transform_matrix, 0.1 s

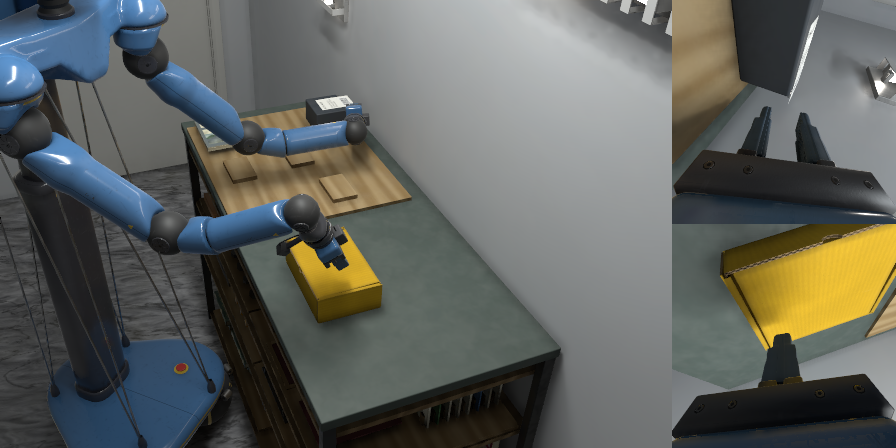R 711 10 136, 21 46 -87, -69 70 20, 0. L 427 778 95, -37 90 -23, -17 17 97, 34. Base. Camera 1209 -1178 1189, -32 74 -59, 92 40 1
right matrix: -0.697 -0.687 0.205 0.711 -0.553 0.697 0.456 0.010 -0.457 0.205 -0.866 0.136; gripper: 0.000
left matrix: -0.914 -0.167 -0.369 0.427 -0.396 0.174 0.902 0.778 -0.087 0.970 -0.225 0.095; gripper: 0.034
base: 0.000 0.000 0.000

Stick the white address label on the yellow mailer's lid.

right matrix: -0.697 -0.687 0.205 0.711 -0.553 0.697 0.456 0.010 -0.456 0.205 -0.866 0.136
left matrix: -0.911 -0.161 -0.379 0.415 -0.404 0.177 0.897 0.805 -0.078 0.971 -0.227 0.090
